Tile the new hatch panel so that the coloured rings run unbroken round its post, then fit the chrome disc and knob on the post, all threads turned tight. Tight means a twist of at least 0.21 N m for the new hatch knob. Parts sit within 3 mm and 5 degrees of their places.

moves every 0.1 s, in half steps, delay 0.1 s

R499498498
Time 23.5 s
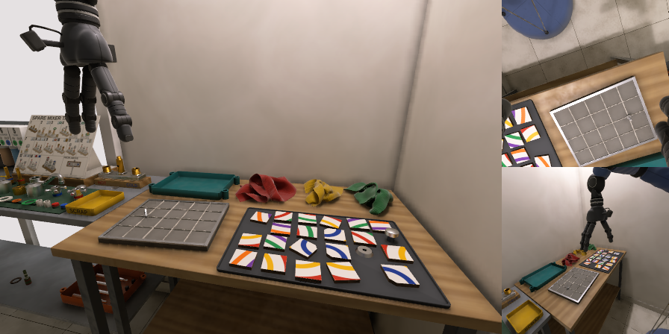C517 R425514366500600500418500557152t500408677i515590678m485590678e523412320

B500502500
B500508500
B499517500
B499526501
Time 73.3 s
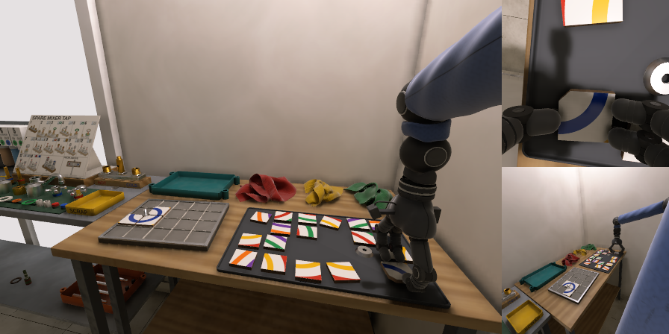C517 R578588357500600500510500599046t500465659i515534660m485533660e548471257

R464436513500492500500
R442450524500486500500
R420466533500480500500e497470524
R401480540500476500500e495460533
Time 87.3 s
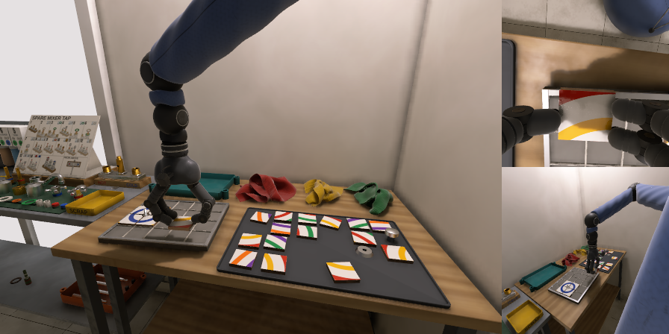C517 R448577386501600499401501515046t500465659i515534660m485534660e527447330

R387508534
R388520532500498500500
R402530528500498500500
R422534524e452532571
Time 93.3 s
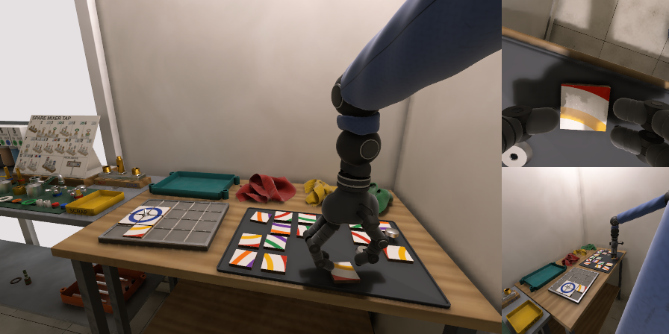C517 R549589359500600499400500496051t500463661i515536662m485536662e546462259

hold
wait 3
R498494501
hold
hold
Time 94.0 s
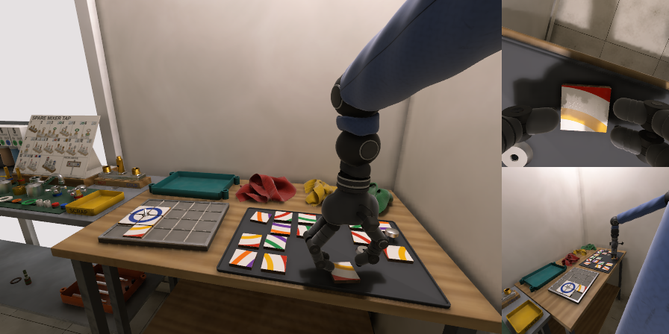C517 R549589359500600500400500496051t500463661i515536662m485536662e546462259

hold
R498508501
R498516499e504524501
R498518499e505528496
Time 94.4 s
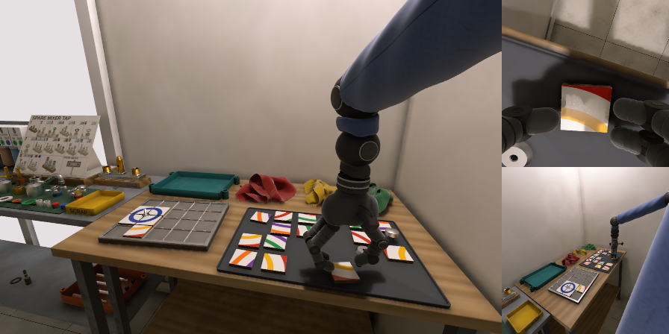C517 R549591359500600499400500496051t500463661i515536662m485536662e547463259

R498514499e504530501
R496508501e502516501
R496504501e501508504
R498500501
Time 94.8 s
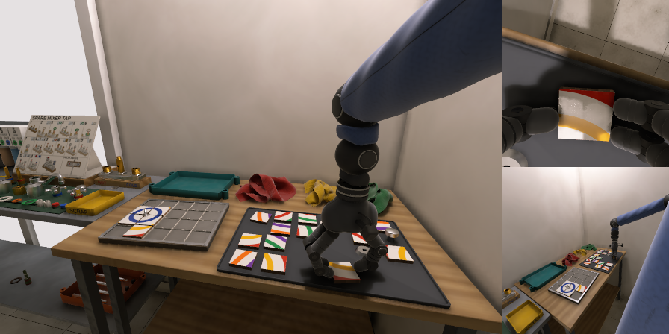C517 R549594359500600499400500496051t500463661i515536662m485536662e547467259

hold
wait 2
Rt500505498i500495498m500495498
hold
Rm500495498
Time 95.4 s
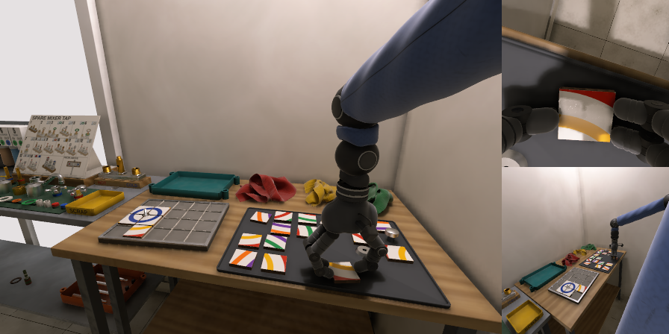C517 R549594359500600500400500496047t500465660i515534661m485534661e547467259

Rt500499500i500501501m500501501
Rt500502499i500500501m500500501
hold
Ri500499499m500499499
hold
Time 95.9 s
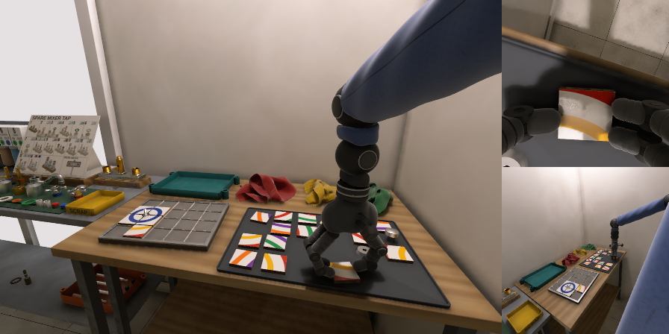C517 R549594359500600500400500496046t500465660i515534661m485534661e547467259

hold
Rt500502499
Rt500503498i500498499m500498499
R496496499
hold
R498494499
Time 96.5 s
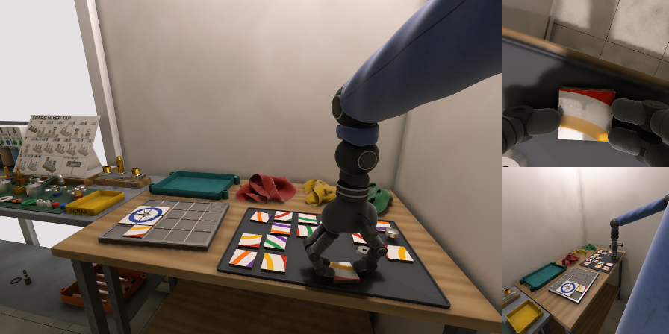C517 R549594359500600500400500496046t500465659i515534660m485534660e547467259

R498492501t500504498i500497499m500497499
R498488501
R498482501
R494460500
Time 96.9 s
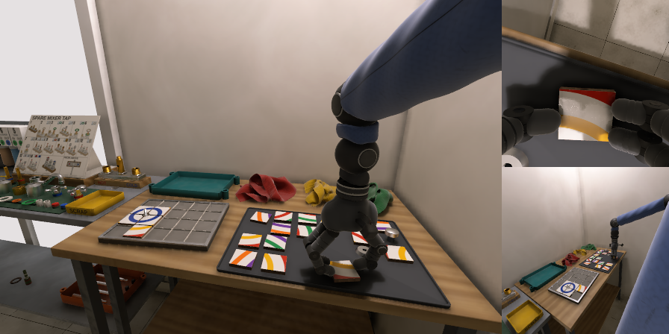C517 R549592359500600500400500496046t500465659i515534660m485534660e547466258

R489440503500498500500
R474436510500492500500
R453446518500484500500
R428460530500476500500e496474535
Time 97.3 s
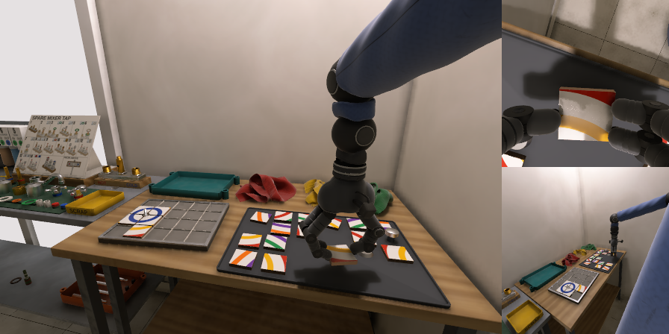C517 R544580361500600500400500490046t500465659i515534660m485534660e546462258

R409474538498468501500e497474551
R392484545498462501500e496480564
R385494547500460500500e494482571
R379498549500460500500e493486580
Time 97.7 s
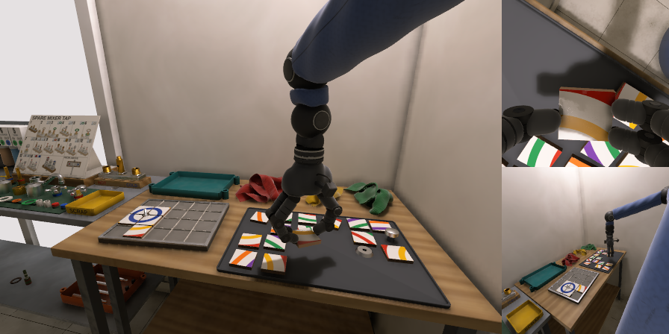C517 R522577371501600500407501464046t500465659i515534660m485534660e545456272

R379496549500460500500e490486585
R381496549501460502500e485486588
R379496549501458502500e482488591
R379496549501458502500e477490597
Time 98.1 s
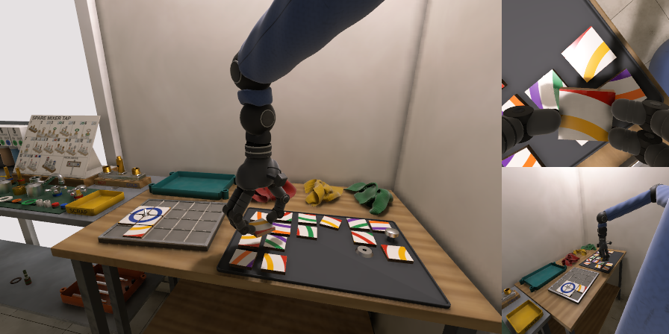C517 R497577381501600500422501438046t500465659i515534660m485534660e542452292

R380498551501460502500e472490600
R382498550501460502500e464488603
R381496549501458502500
R379496549501458502500
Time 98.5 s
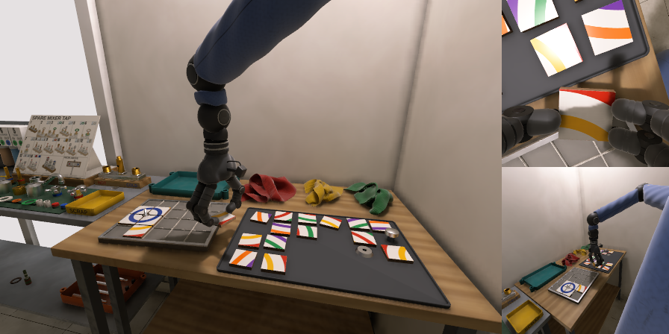C517 R471577392501600500444500417046t500465659i515534660m485534660e533448316

R381500549501460502500e448500605
R383510548500460500500e443500607
R387520547500462500500e441510603
R400530541501466502500e448522589
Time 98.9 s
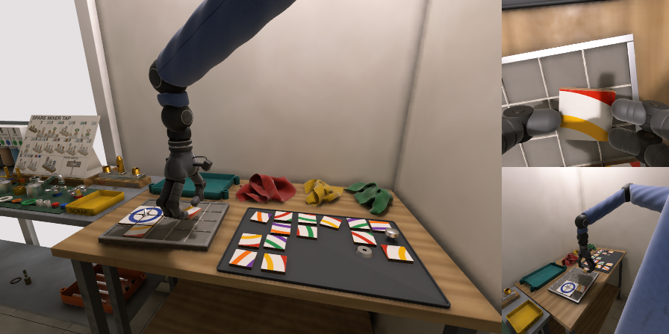C517 R446580403501600500472500404046t500465659i515534660m485534660e520448340

R422534532501474502500e460526568
R446530521502482501500e471524549
R468522512502488501500
R485510505
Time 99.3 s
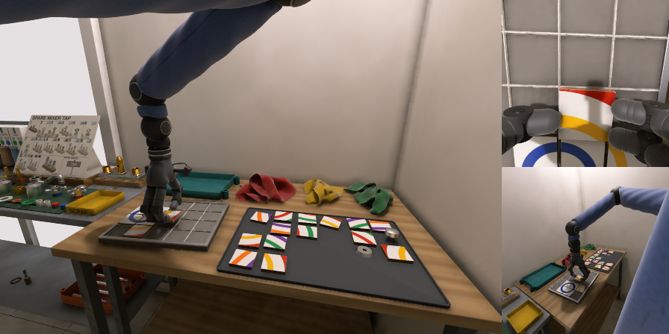C517 R434587408500600500487500401046t500465659i515534660m485534660e513452353

hold
hold
hold
hold
hold
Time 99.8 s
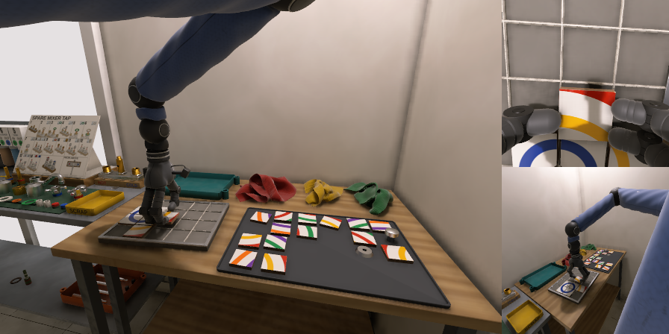C517 R433587409500600501487501401046t500465659i515534660m485534660e513453353

hold
R499498498
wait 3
R496504501
R496510501
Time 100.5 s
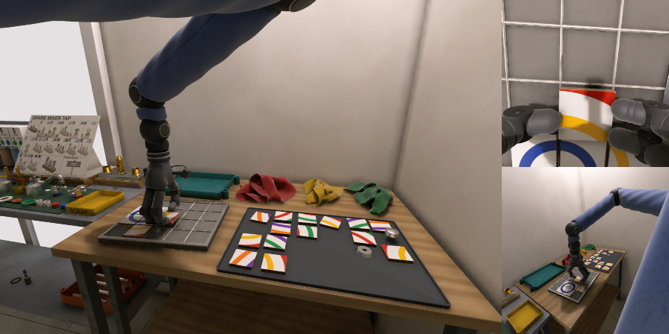C517 R434587408500600501487501401046t500465659i515534660m485534660e513453353

R498512499
R498510499
R498506499
R498502501
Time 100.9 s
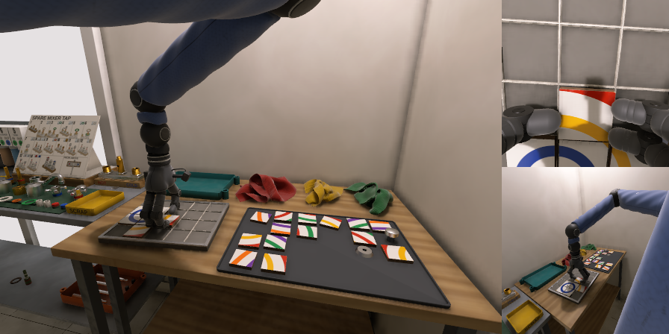C517 R434590408500600500487500401046t500465659i515534660m485534660e513455354

hold
hold
R498498499
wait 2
R498498499499502498500
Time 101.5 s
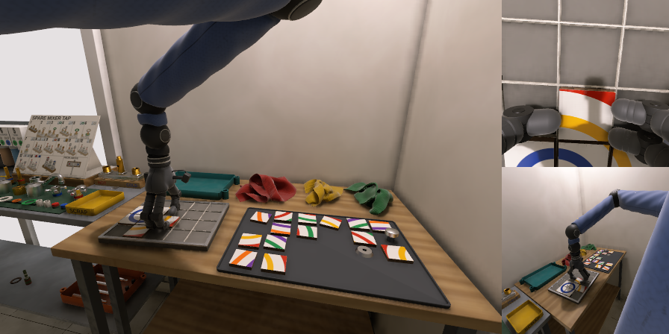C517 R434591408500600501487501401046t500465659i515534660m485534660e513455354

R495498497499504498500
R496498499500504500500
hold
hold
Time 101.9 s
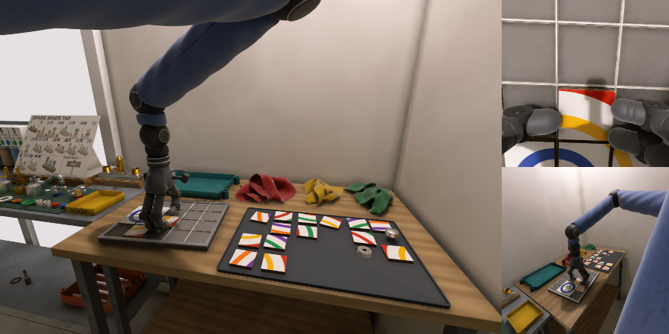C517 R433591408500600500485500401046t500465659i515533660m485534660e513456354

hold
Rt500502499i500498499m500498499
Rt500499500i500499500m500499500
R498496499t500499501i500502501m500502501
R498494499t500499503
R498492499t500500501i500503502m500503502
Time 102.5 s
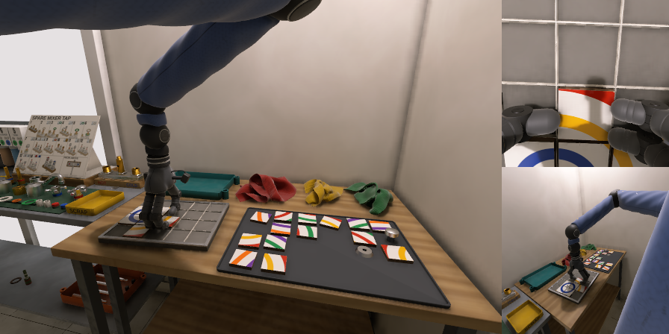C517 R433591408500600500485500401047t500464659i515534661m485534661e513455354

R498492499t500499501
R500480500m500501501
R502460499
R513450494
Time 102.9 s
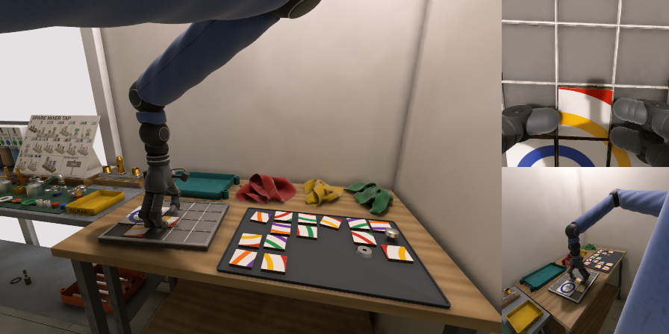C517 R434587408500600501485501401050t500463661i515536662m485536662e513453352

R529454487
R553464482e532476446
R577474477e544482430
R596484471500502500500e554492415
